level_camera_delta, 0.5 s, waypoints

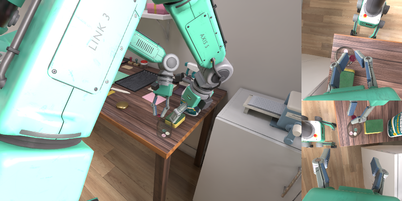R 133 363 498, -18 94 29, 84 0 54, 101. L 46 434 600, -15 90 -40, -94 -1 34, 19. Base. Camera 540, 1 52 85, 100 -3 0

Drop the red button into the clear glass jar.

R500500500 L529504482500495499494 B500500500
